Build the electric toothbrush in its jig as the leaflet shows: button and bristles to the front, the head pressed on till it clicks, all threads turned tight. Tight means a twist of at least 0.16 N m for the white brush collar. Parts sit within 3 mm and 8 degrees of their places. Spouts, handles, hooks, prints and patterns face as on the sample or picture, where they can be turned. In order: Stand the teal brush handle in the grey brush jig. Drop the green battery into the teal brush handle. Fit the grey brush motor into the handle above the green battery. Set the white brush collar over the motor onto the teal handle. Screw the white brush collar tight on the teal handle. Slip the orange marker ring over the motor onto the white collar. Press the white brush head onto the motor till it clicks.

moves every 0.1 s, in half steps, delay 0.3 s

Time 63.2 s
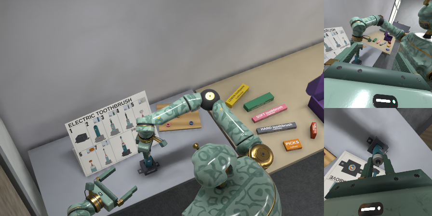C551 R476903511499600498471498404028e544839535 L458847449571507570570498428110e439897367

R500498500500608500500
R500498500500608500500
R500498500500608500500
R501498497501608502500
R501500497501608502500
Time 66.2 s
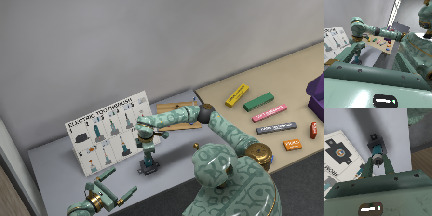C551 R475903511499600498520498402039e542865537 L458847449571507570570498428110e439897367

R502498499500468500500
R502500499500436500500
R500500500501412502500e501486504
R500498500501398502500
R502498499500392500500
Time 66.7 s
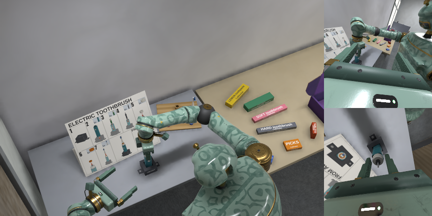C551 R476903511500600498522498403039e542865537 L458847449571507570570498428110e439897367

R502498499500390500500
R500498500500390500500
R500498500500390500500
R500498500501390502500
R502500499501390502500
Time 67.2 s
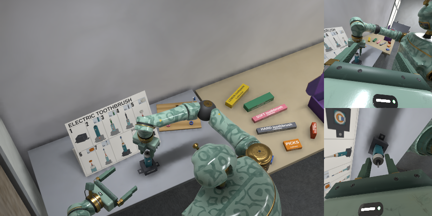C551 R476903511501600497595498470039e542857538 L458847449571507570570498428110e439897367

R502500499500390500500e499486498
R500498500500390500500
R500498500500390500500
R500498500501390502500
R502500499501390502500
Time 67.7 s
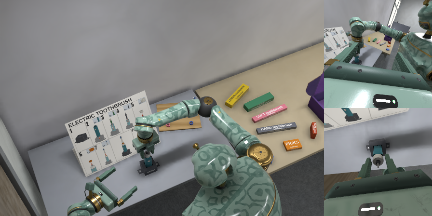C551 R475903511502600498581500559039e542853538 L458847449571507570570498428110e439897367

R502498499500390500500
R502498499500390500500
R499498498500390500500
R501500497500390500500
R502498499500392500500
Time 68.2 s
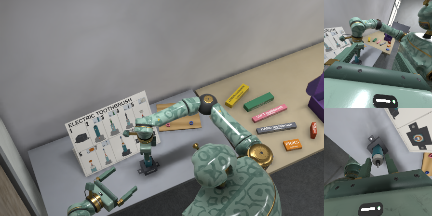C551 R475903511502600500491500600039e542847537 L458847449571507570570498428110e438897367

R502498499498392501500
R502498499498390501500e505496502
R502500499501390502500
R502500499501390502500
R500498500500390500500
